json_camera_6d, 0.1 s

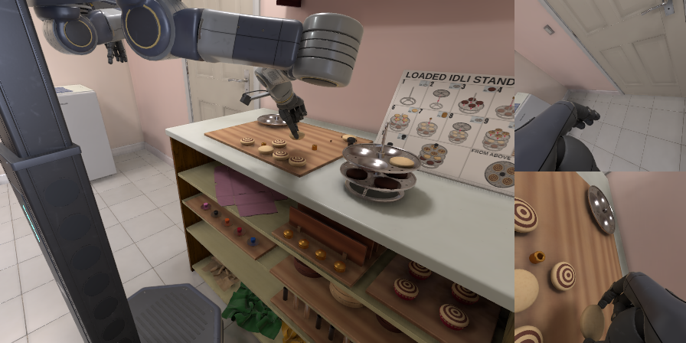R 127 -130 870, 42 84 34, 15 -44 89, 28, tips 15 16 124, 15 75 125, 7 44 66, -10 41 60, -21 41 53. L -578 -461 1098, 1 90 44, -1 44 -90, 96, tips 15 12 123, 21 -106 124, 4 -106 125, -13 -107 122, -28 -104 102. Base. Camera 1230, -1 -90 -44
{"right": {"position": [0.127, -0.130, 0.870], "rotation": [-0.895, 0.321, 0.312, 0.153, -0.436, 0.887], "gripper": 0.028, "thumb": [0.015, 0.016, 0.124], "index": [0.015, 0.075, 0.125], "middle": [0.007, 0.044, 0.066], "ring": [-0.010, 0.041, 0.060], "little": [-0.021, 0.041, 0.053]}, "left": {"position": [-0.578, -0.461, 1.098], "rotation": [1.000, -0.002, -0.011, -0.009, 0.441, -0.898], "gripper": 0.096, "thumb": [0.015, 0.012, 0.123], "index": [0.021, -0.106, 0.124], "middle": [0.004, -0.106, 0.125], "ring": [-0.013, -0.107, 0.122], "little": [-0.028, -0.104, 0.102]}, "base": [0.000, 0.000, 0.000]}

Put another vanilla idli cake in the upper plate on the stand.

{"right": {"position": [0.149, -0.143, 0.828], "rotation": [-0.883, 0.299, 0.362, 0.221, -0.414, 0.883], "gripper": 0.014, "thumb": [0.016, 0.021, 0.123], "index": [0.015, 0.069, 0.125], "middle": [0.007, 0.044, 0.066], "ring": [-0.011, 0.041, 0.060], "little": [-0.021, 0.041, 0.053]}, "left": {"position": [-0.578, -0.461, 1.097], "rotation": [1.000, -0.003, -0.011, -0.008, 0.440, -0.898], "gripper": 0.096, "thumb": [0.015, 0.012, 0.123], "index": [0.021, -0.106, 0.124], "middle": [0.004, -0.106, 0.125], "ring": [-0.013, -0.107, 0.122], "little": [-0.028, -0.104, 0.102]}, "base": [0.000, 0.000, 0.000]}
